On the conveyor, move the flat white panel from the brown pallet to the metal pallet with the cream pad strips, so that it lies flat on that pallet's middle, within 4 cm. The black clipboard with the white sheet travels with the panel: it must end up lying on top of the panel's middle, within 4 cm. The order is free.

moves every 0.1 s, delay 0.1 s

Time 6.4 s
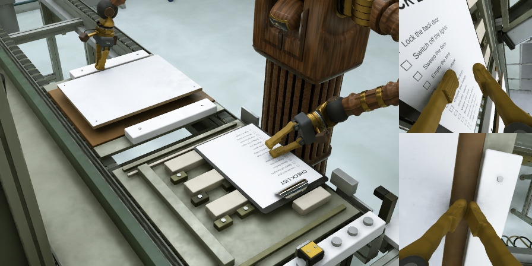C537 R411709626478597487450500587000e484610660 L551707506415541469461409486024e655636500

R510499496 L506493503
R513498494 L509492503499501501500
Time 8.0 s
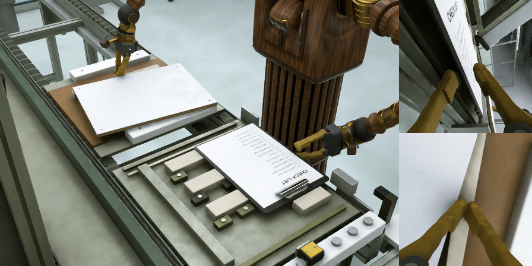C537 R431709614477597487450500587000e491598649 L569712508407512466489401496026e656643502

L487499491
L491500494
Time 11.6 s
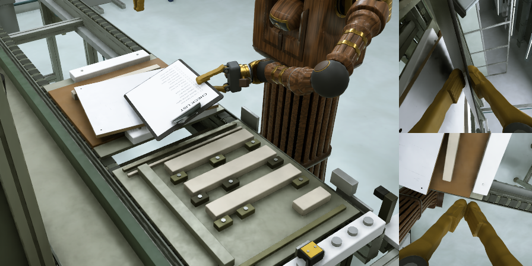C537 R448661645500600500443500582000e511565675 L496684561403510478490400498004e584650513

L451498543501504498500
L456501541500504496500
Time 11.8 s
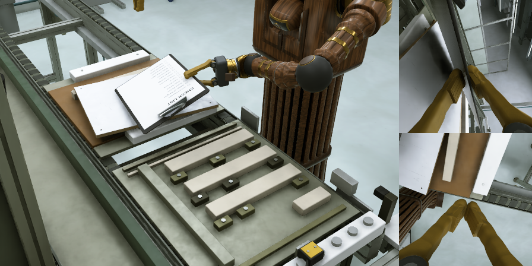C537 R448661645500600500443500582000e511565675 L489684567403511480489401498004e580650517

L466509535501503493500e472502531
L476516528502502490500e480503525
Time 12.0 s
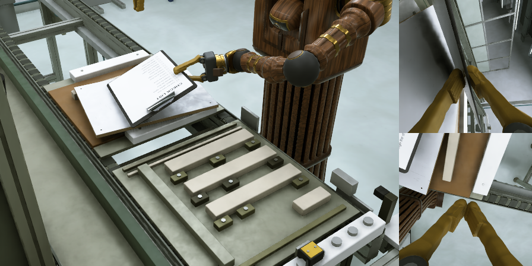C537 R448661645500600500443500582000e511565675 L479685575403515482486401497004e570649526

L487524519502501486500e487503518
L495525511502501485500
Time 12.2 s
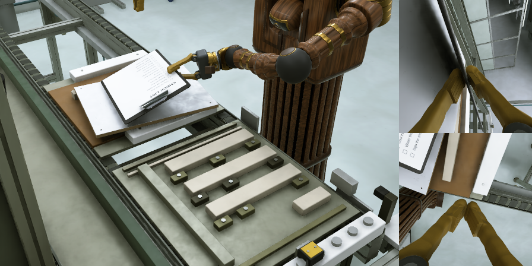C537 R448661645500600500443500582000e511565675 L476688578403520483481402496003e569650528

L500522505502501487500
R502499501 L502516502501500490500
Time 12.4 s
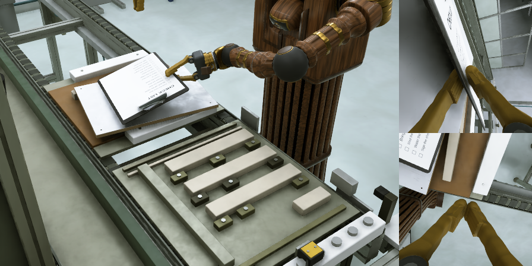C537 R448661645500600500443500582000e511565675 L475693580406530484470405494003e567650531

L502509500500500494500
hold
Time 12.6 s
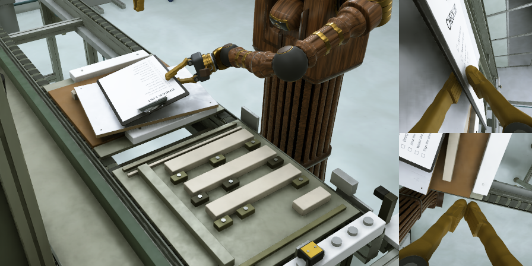C537 R448661645500600500443500582000e511565675 L476695580407534485467406494003e567650531

hold
L501500500499499499500
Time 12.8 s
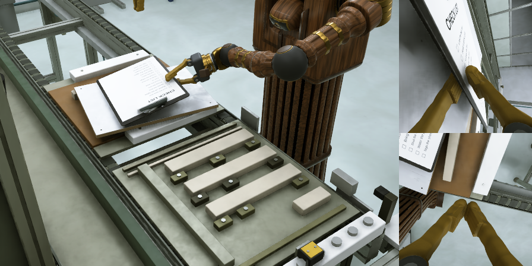C537 R448661645500600500443500582000e511565675 L476695580408535485466406494003e567650531

hold
L501499501499499499500
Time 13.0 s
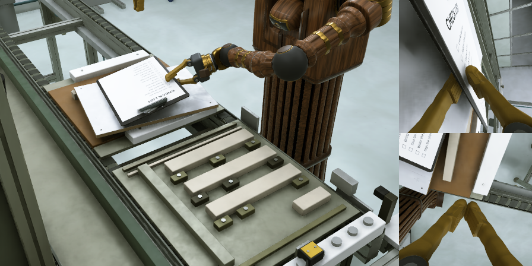C537 R448661645500600500443500582000e511565675 L475696580408535484465406494003e566650531

hold
hold
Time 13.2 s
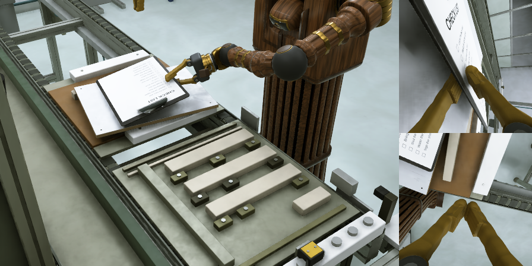C537 R448661645500600500443500582000e511565675 L475695580408535484465406494003e566650531

L502499501499500499500
hold
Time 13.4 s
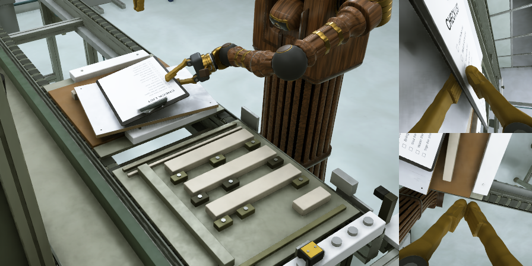C537 R448661645500600500443500582000e511565675 L475695580408536484465407494003e566649531

hold
R503499502
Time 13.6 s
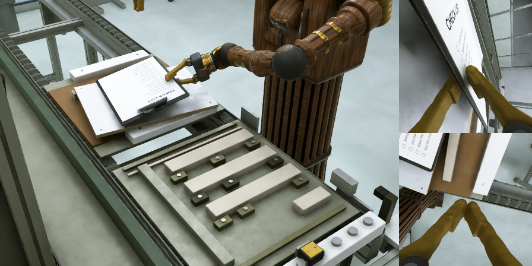C537 R448661645500600500443500582000e511565675 L475695580408536484465407494003e566649531

hold
hold
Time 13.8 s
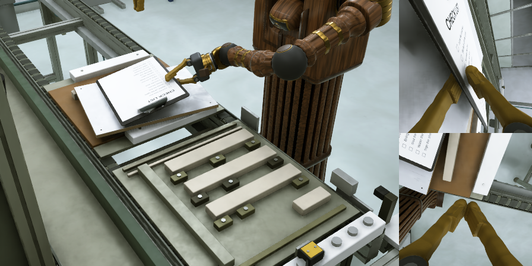C537 R449661645500600500443500582000e511565675 L475695580408536484465407494003e566649531

R502499501
hold
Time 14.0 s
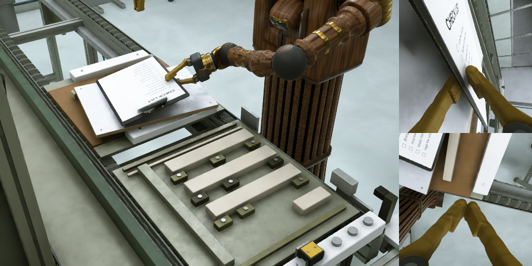C537 R449661645500600500443500582000e512565676 L475695580408536484465407494003e566649531

hold
R502499501500499500540 L501500501500500499540
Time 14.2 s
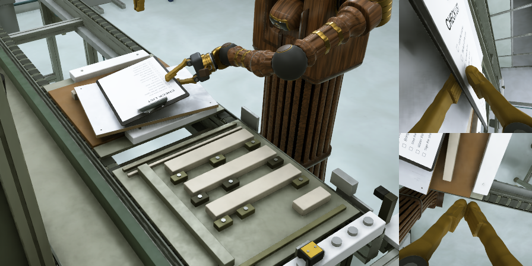C537 R449661645500600500443500582000e511565675 L475695580408536484465407494003e566649531

R502499502500499500540 L501500501500500497540
R502499502500500500540 L500501501501500494540
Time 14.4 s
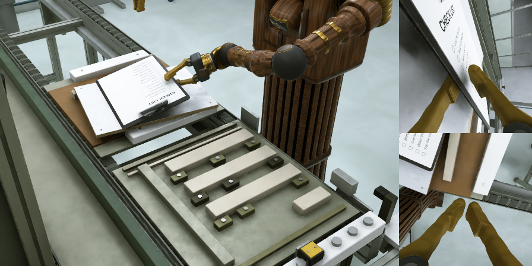C537 R449661645500600500443500582011e511565675 L475696580408537484464407494020e566649531

R501499502500500500540 L501501501501500492540
R501499501500500501540 L503501501501500491531
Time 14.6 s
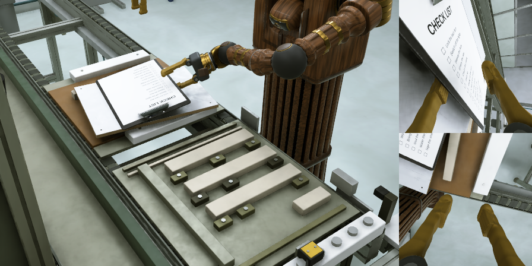C537 R449661645500600500443500582060e511565676 L475696580410541484459409493068e566648531

R502499501500500501540 L506501502501500491500
L512500503501500493500
